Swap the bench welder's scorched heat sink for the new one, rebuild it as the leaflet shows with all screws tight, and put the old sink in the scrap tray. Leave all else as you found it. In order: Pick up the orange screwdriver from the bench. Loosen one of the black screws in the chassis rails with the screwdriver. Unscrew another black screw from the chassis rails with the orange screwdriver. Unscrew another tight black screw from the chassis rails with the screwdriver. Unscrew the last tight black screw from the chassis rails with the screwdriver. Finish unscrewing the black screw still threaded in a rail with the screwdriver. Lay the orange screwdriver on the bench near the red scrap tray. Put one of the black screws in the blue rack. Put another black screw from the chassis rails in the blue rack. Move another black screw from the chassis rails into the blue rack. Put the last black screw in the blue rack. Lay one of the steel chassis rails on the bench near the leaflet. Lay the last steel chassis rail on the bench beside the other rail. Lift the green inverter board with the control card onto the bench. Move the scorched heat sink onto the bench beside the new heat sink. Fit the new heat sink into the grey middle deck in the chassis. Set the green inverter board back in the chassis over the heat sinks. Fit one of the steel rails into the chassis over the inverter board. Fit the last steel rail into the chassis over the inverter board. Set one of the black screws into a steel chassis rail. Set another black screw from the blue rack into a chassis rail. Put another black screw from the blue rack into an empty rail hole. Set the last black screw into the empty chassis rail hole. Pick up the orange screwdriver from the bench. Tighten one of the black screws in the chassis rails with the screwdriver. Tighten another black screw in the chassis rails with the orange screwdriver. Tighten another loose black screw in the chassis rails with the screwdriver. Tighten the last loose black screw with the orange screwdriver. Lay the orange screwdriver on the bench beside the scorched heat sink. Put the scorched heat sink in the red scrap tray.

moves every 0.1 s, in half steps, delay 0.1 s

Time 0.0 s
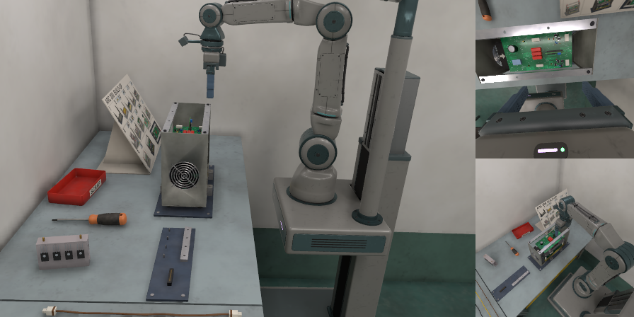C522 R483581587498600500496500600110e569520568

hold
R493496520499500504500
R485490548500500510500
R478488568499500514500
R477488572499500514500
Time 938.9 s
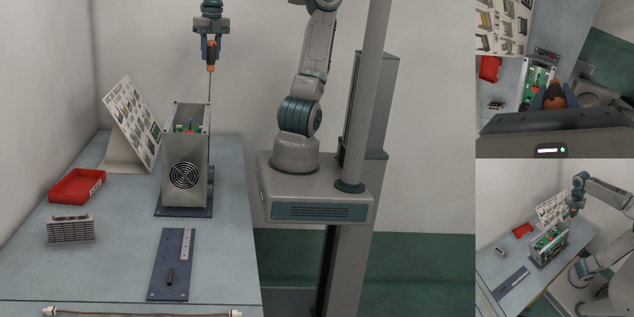C522 R481559610499600501575500566033e568511617

R500500500500404500500
R501500498500404500500
R500500497500402500500e482538549
R500500497500402500500e490518520
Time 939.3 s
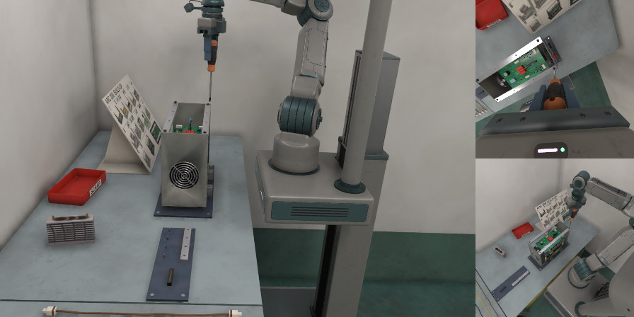C522 R481559610498600500520500598033e564520631

R501498498500402500500e499502502
R501498498500402500500e498504506
R500500500500402500500e498504506
R499500502500402500500e500500500
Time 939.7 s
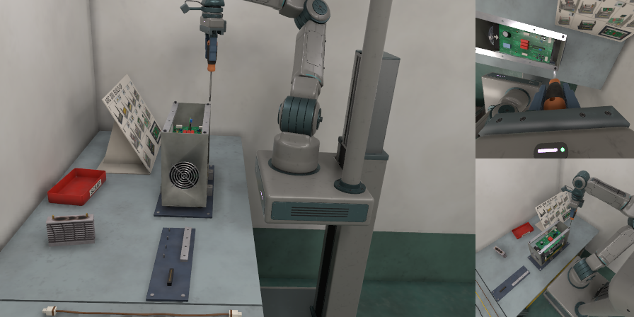C522 R481559610498600498448500586033e563522632

R500498500502402501500e501498496
R500498500502402501500e501496496
R500500500500402500500e499500502
R501500498500402500500e496504505
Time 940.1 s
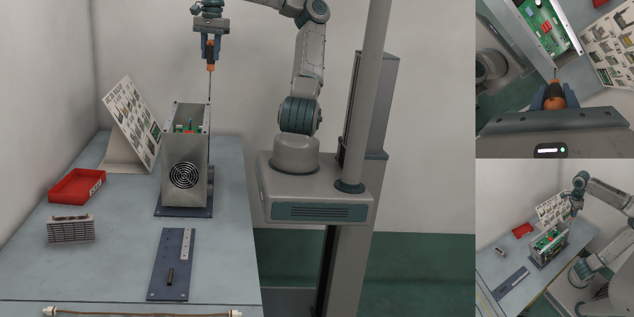C522 R481558610499600498404500528033e563521632

R500500500500402500500e499502502
R500498500500402500500e501498496
R500498500500402500500e502496494
R500500500500400500500e502496497
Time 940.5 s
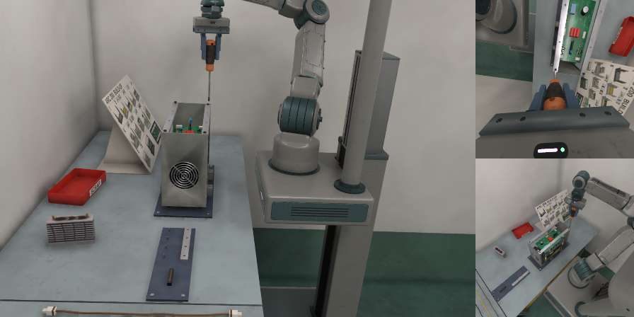C522 R481558611501600498415500448033e563521632

R500500500500400500500e501496498
R500500500500408500500e499504504
R500500500500444500500
R500500500500480500500e500504503
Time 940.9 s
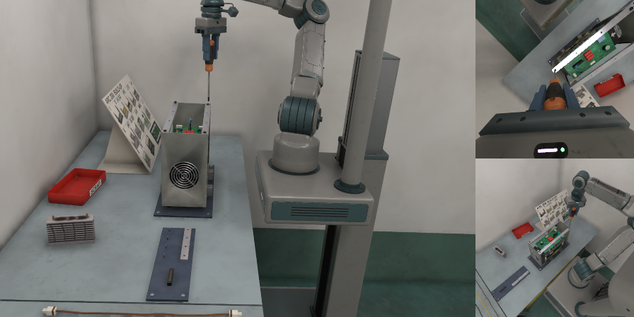C522 R480559610502600499452500412033e563522633

hold
hold
hold
hold
hold
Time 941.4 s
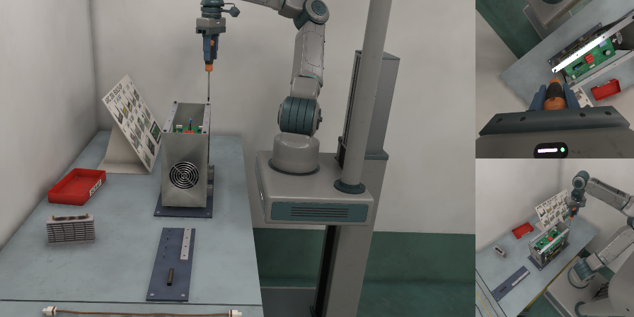C522 R480559610502600499454500411033e563522632

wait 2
R498502499
R497506498
R496508499
R498508499
R500508500
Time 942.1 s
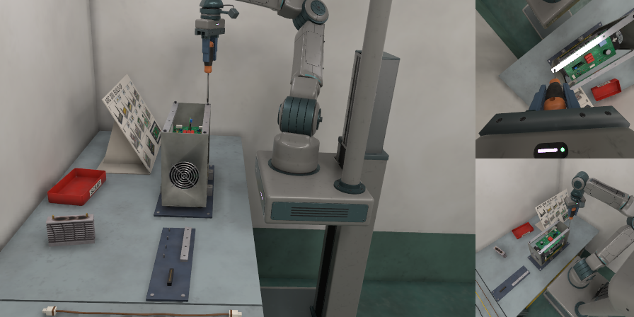C522 R480560610502600499453500411033e562522633

R500508500500502500500
R497504500499514502500
R496502502499530502500
R496502502500536503500
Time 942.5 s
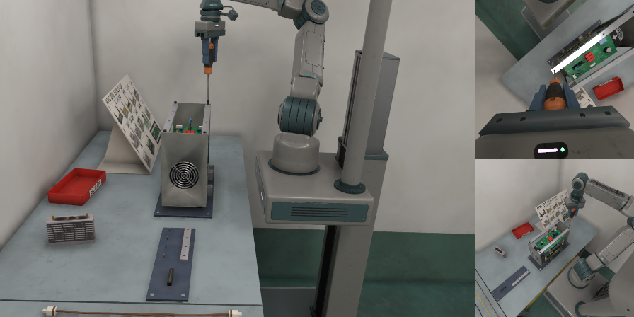C522 R480561610503600498444500417033e563521631

R497502500502542501500
R497502500502564501500e518462451
R498502499502588501500
R500502500503598502500
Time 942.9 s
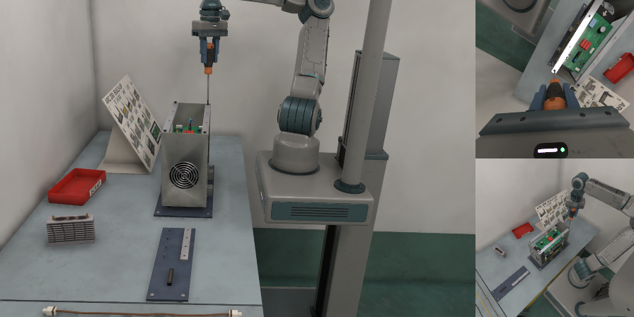C522 R480561610501600497412500452033e566513621

R499502502502600501500e512454419
R498502503500600500500
R497502500501600498500e496458418
R499502502503600500500
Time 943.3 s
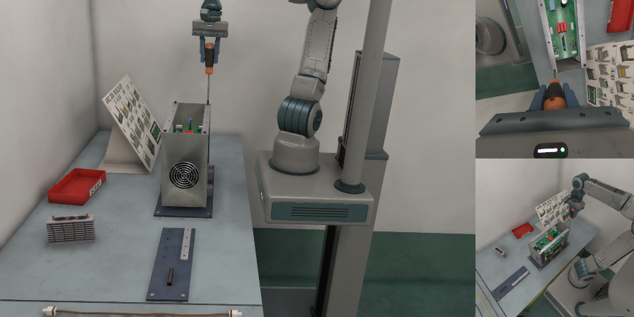C522 R480561610499600497406500534033e568504605

R499502502503600500500e490470426
R499502504501600498500
R498502503501600498500e487486456
R499502502501600498500e493494480
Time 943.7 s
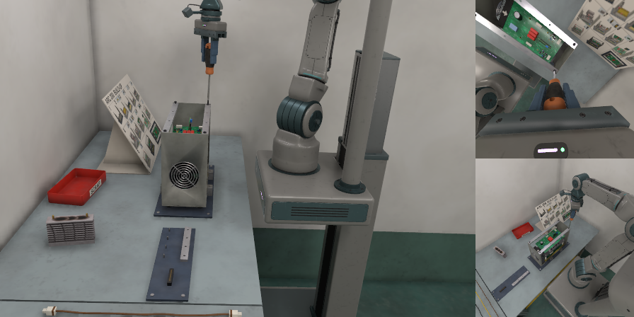C522 R480561610498600498447501585033e566499592

R500502503501600498500e498498496
R502502501501600498500e500498497
R502502501501600498500e500500500
R502502501501600498500e498500499
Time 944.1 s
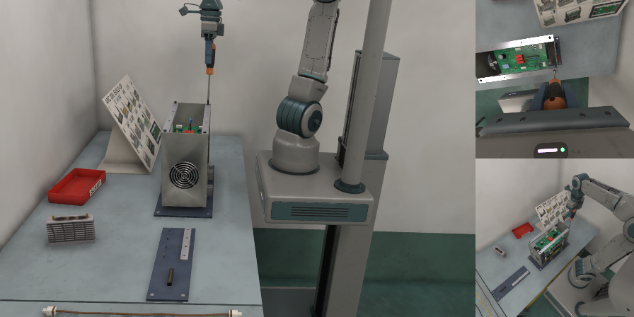C522 R480561610497600500529500596033e566499591

R502502501501600498500e500500500
R502502501501600498500e500502503
R502502501500600500500e499500502
R502502501500600500500e500500503
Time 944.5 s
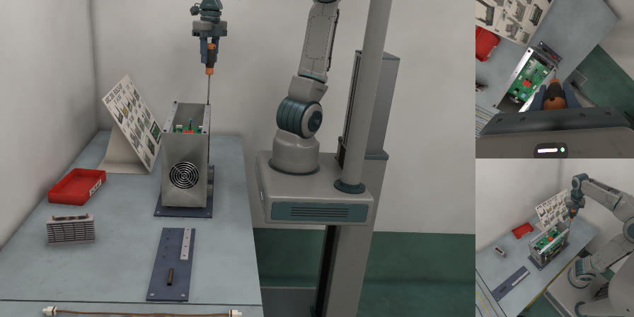C522 R480561611499600502587500549033e566499591

R502502501500600500500e498500499
R502502501500600500500e500500500
R500502500500600500500e500500500
R500502500500600500500e499500502
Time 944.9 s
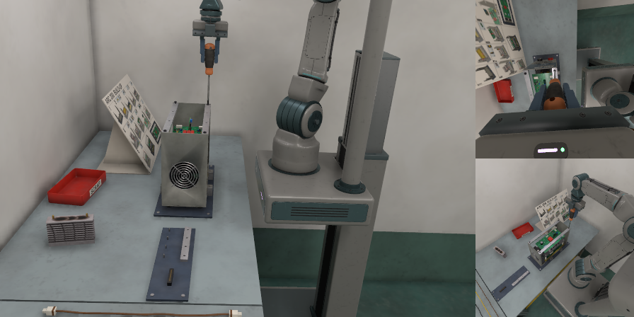C522 R480561611501600502597500475033e565499591

R500502500500594500500e501504508
R500502500502558501500e503504512
R499502502502520501500
hold
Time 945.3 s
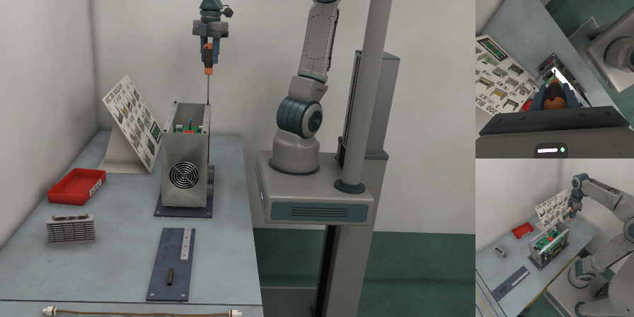C522 R480561611501600501582500443033e566499592

hold
R500500500
R500496500
R500494500
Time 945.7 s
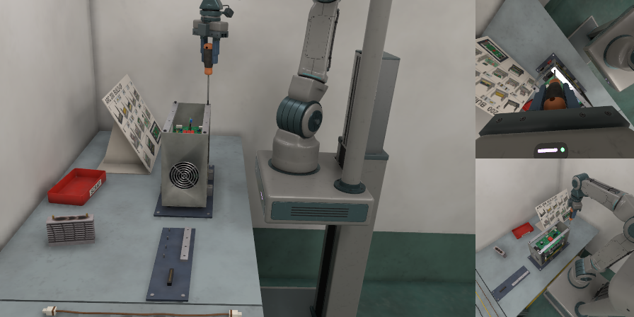C522 R480561611501600502582500443033e566499592

R500492500
R504490498
R505488496500492500500
R502492497500458500500
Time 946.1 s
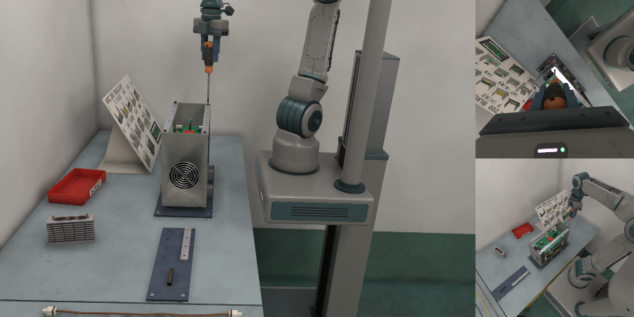C522 R480559610501600502583500445033e567500593

R500498497500422500500
R500500500498406499500
R500500500498402499500
R500500500500402500500
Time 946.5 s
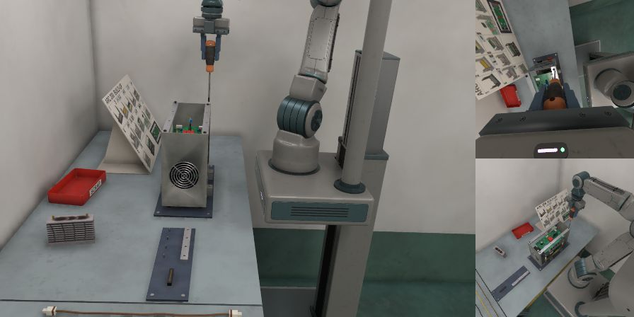C522 R481559610500600502599500516033e568505606

R500500500500402500500
R500498500500402500500
R500498500500402500500
R500500500500402500500
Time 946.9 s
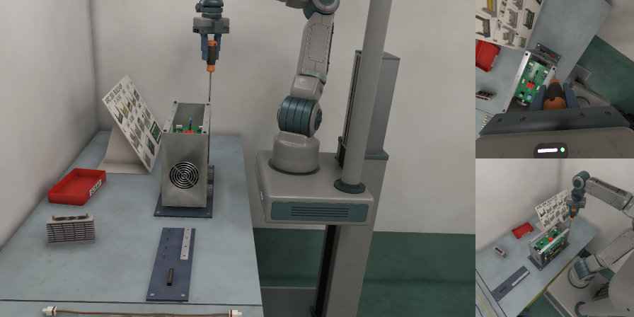C522 R481559610498600501568500573033e567514623

R500500500500402500500
R498500499500402500500e483532540
R498500499500404500500e495510511
R501500498500404500500e501498498
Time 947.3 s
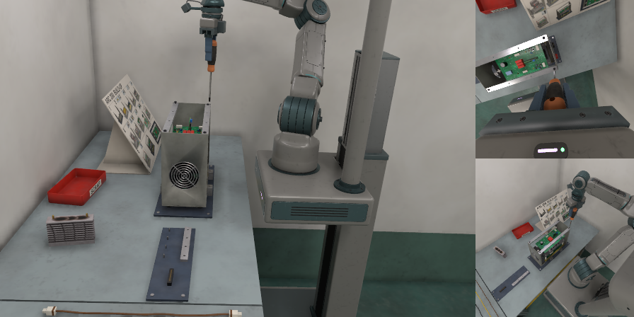C522 R481559610498600500501500600033e564521632

R500500500500402500500e499502502
R502500501500402500500e499502502
R500500500502402501500e501500498
R501498498502402501500e502496497
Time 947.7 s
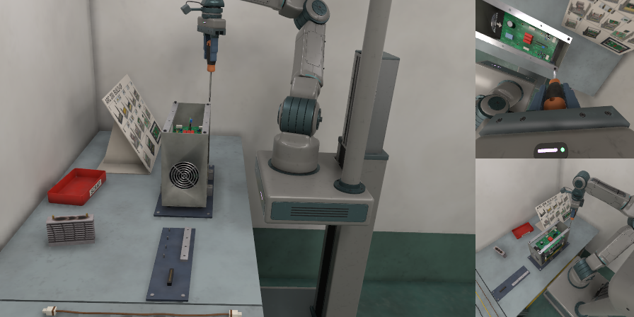C522 R481559610498600498434500575033e564522632

R500498500500402500500e501496496
R500500500500402500500e496502505
R500500500500402500500e496506505
R500500500500400500500e498500499
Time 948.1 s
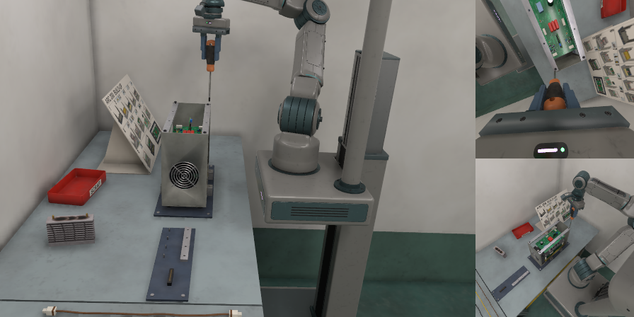C522 R481559611500600498401500510033e563522632

R500500497500400500500e501496496
R500500497500402500500e499500502
R500500500500402500500e498504506
R500500500500402500500e500502503
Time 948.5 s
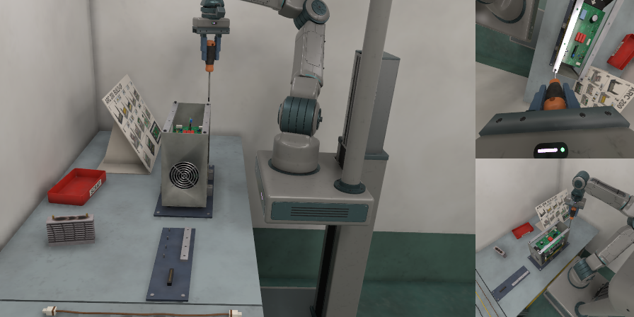C522 R481559610502600498420500440033e563522633

R500500500500408500500e504496495
R500500500500442500500e503494492
hold
hold
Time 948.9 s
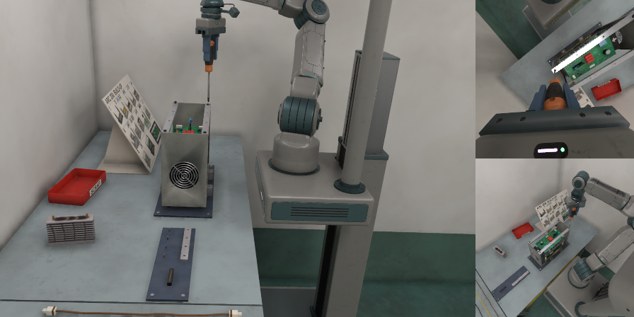C522 R480559610502600499454500411033e563521632

hold
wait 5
R498504499
R498508496
R498508496
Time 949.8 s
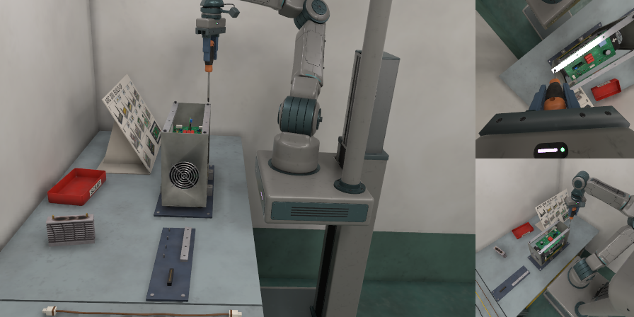C522 R480560610502600499453500412033e563521632

R498506499
R499506502
R502506501
R500504500499514502500
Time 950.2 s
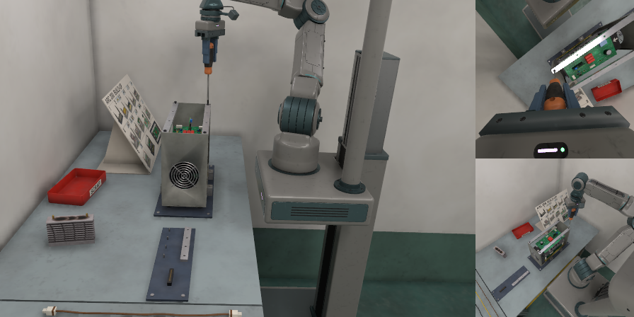C522 R480561610502600499453500412033e563522632

R497502500500530500500
R497502500500536500500
R497502500500542500500
R499504502502562501500e517464453
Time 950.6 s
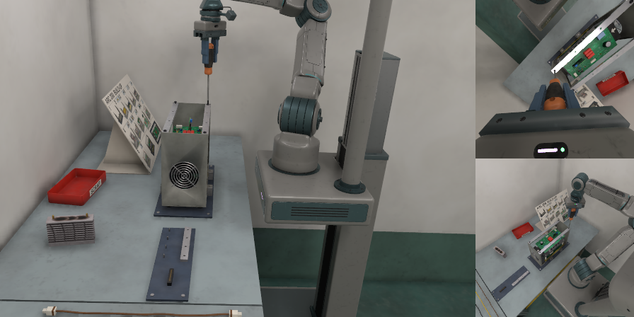C522 R480561610502600498436500423033e565518628

R499504502502584501500
R499502502502594501500e516452425
R499502502501596498500
R497502500501598498500
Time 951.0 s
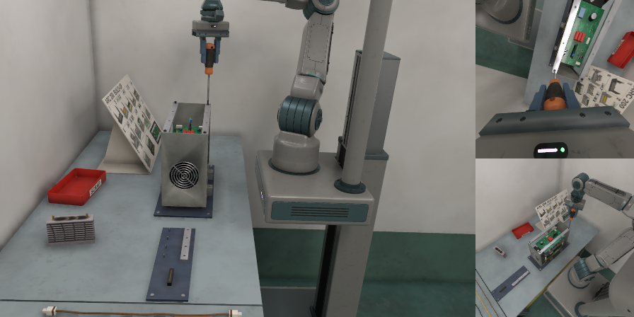C522 R480561610500600497401500484033e568508613

R499504502503598500500e499462420
R499502502503596500500
R499502502501596498500e489470427
R498502503501596498500
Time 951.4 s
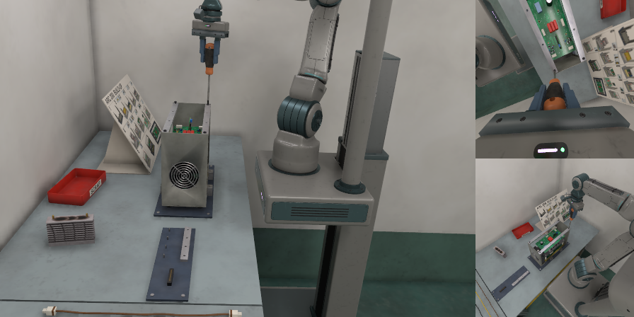C522 R480561610498600497411500545033e567501598

R499502502501596498500
R499502502501596498500e494494481
R500502503501590498500e498498493
R500502503501556498500
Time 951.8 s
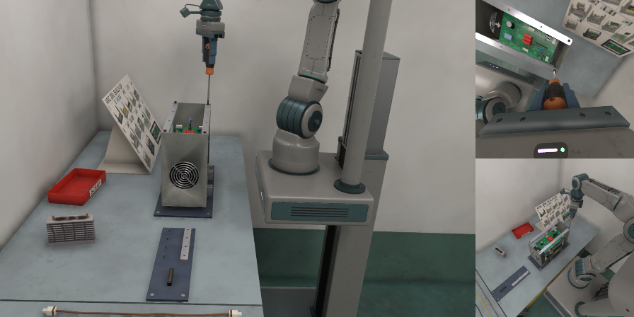C522 R480561610498600499463500593033e566499592

hold
hold
hold
R502502501500538500500e501502506
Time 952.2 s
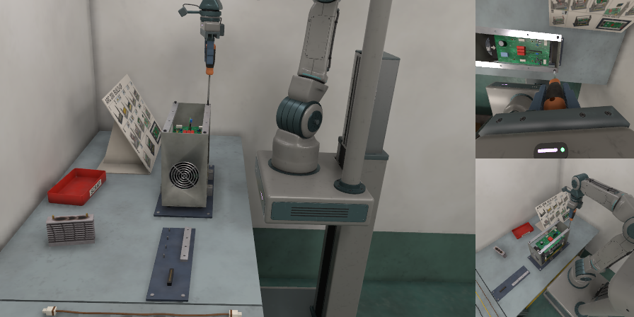C522 R480561610498600499478500598033e565499591

R502502501501576498500e502502507
R502504501501588498500e501502506
R502504501501590498500e498498496
R503504502500590500500e498498493
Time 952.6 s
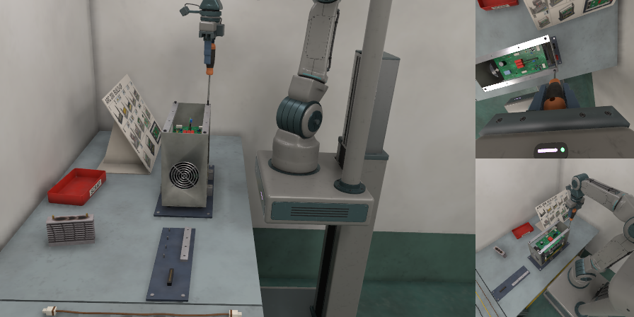C522 R480561610497600501531500595033e566499592

R503504502500590500500e498500499
R502504501500590497500e499502504
R502504501500592497500e498500506
R502504501501592498500e496498495
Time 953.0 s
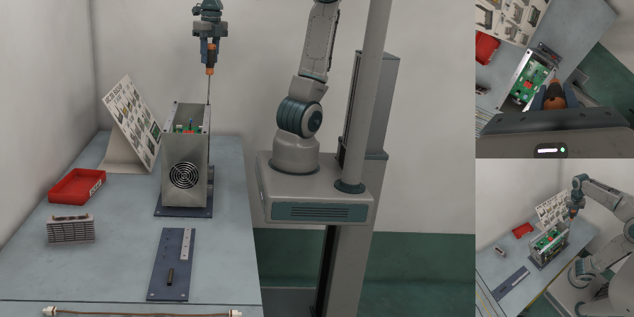C522 R480561610498600502584500554033e566499592

R502504501500590500500e498498493
R502504501500590500500e498500499
R502502501501590498500e499500504
R500502500501590498500e499502504
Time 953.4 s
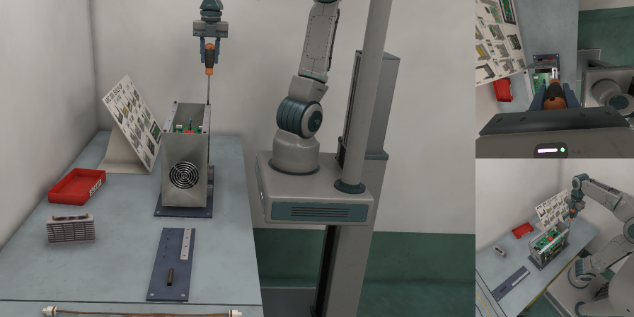C522 R480561611500600502599500489033e566499592

R500502500500584500500e500500500
R502502501500554500500
hold
hold
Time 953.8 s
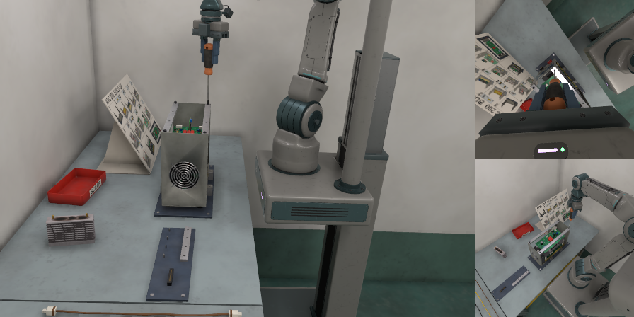C522 R480561611501600501582500443033e566499591

hold
R500500500
R498496499
R498494499
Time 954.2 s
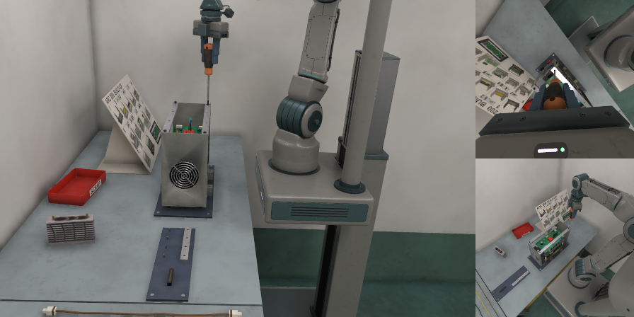C522 R480561611501600502582500443033e566499591

R498490499
R502488497
R505490496500494500500
R504494498500458500500
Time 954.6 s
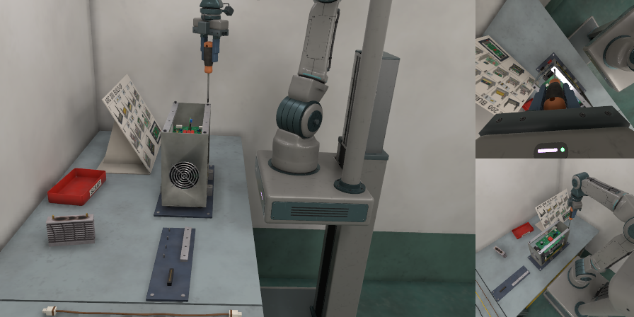C522 R480559610501600502583500445033e566499592

R500498500500422500500
R499500502500406500500
R500500500500402500500
R500500500500402500500
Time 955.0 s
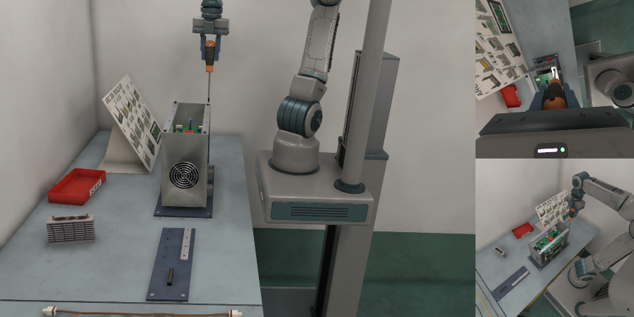C522 R480559610500600502600500507033e568504605

R500500500498402499500
R500500500498402499500
R498500499500402500500
R501498498500402500500
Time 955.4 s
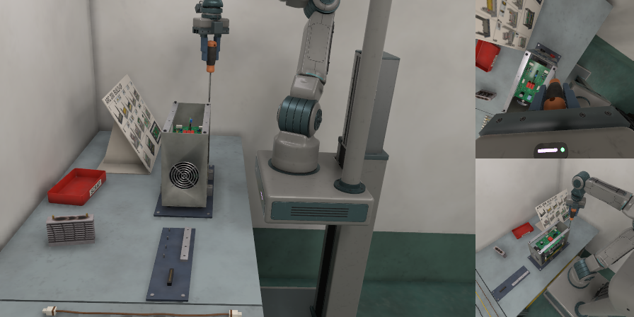C522 R481559610498600501568500573033e567513621

R501498498500402500500
R500500500500404500500e483538547
R500502500500404500500e491516519
R501500498500402500500e496508509
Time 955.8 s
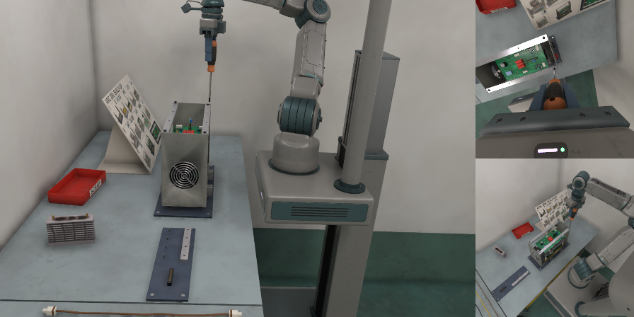C522 R481559610498600500492500600033e564521631

R502500501500402500500e498506506
R500500503500402500500e502500501
R500498500502402501500e502496497
R500498497502402501500e502496494
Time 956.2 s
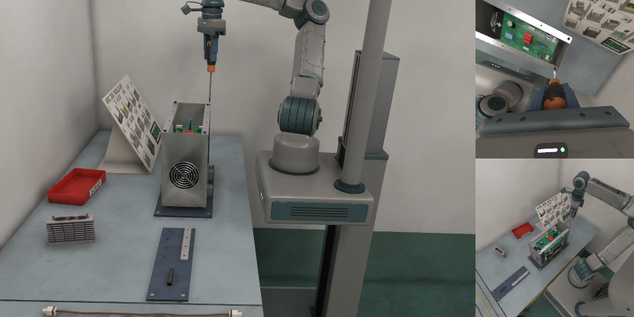C522 R481559610498600498427500568033e564522632

R500500500500402500500e499502502
R500500500500402500500e496504505
R500498500500402500500e499500502
R501498498500402500500e501496496
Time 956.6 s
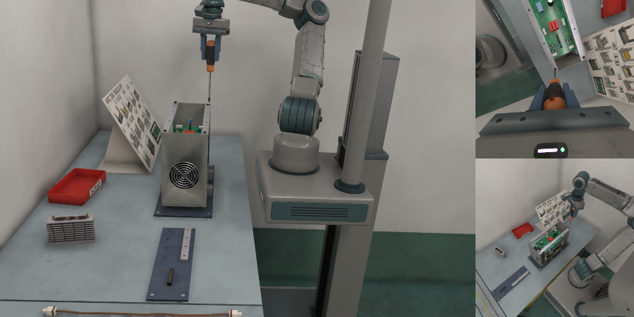C522 R481559611500600498401500510033e563522633

R501500498500400500500e504496495
R502500501500400500500e502498497
R500500503500402500500e499504504
R500498500500402500500e498502503
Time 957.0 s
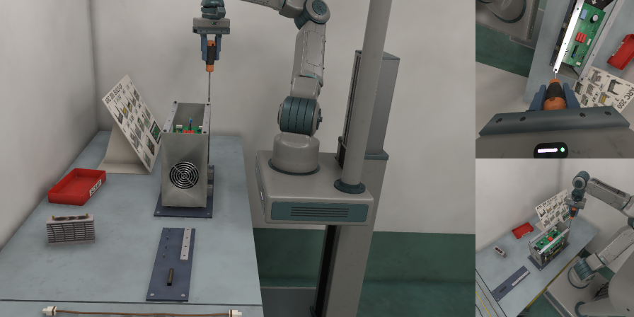C522 R481559611502600498420500440033e563522632

R500498500500408500500e500500500
R501498498500444500500e501498498
R500500500500480500500
hold
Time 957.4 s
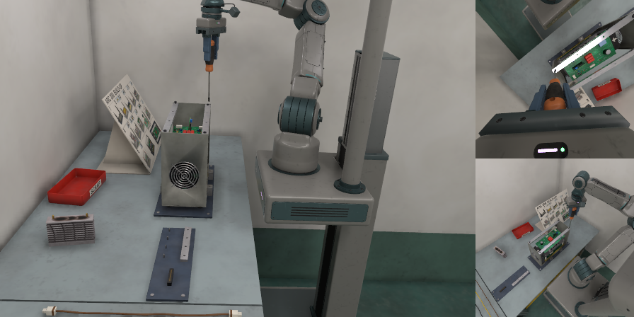C522 R481559611502600499453500411033e563522632

hold
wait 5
R497504498
R495508496
R497510498
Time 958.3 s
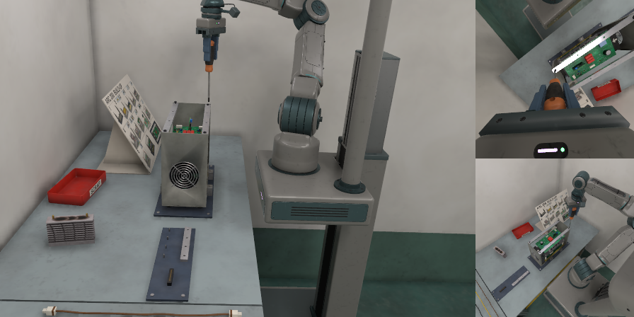C522 R480560610502600499453500411033e563522633

R498508499
R500506500
R500506500500502500500
R497504500499514502500
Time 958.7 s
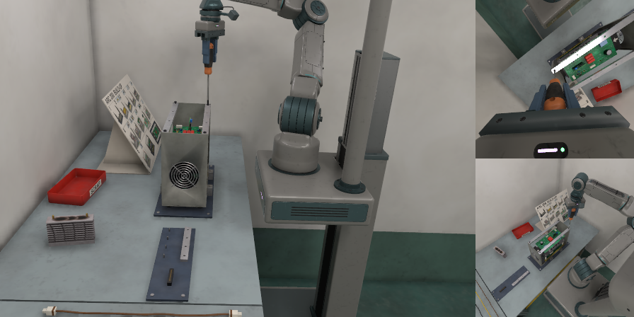C522 R480561610502600499453500412033e563522633

R497502500499530502500
R496504499500536500500
R496504499502542501500e514474468
R497504500500564503500
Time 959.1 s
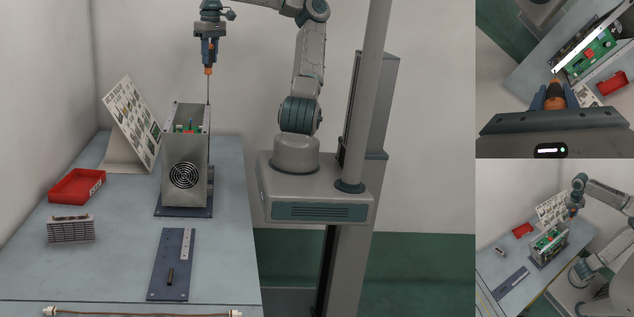C522 R480561610503600498436501423033e564518628

R499504502500586503500
R499504502502596501500e517454426
R499504502502598501500
R499504502503598500500e506456418
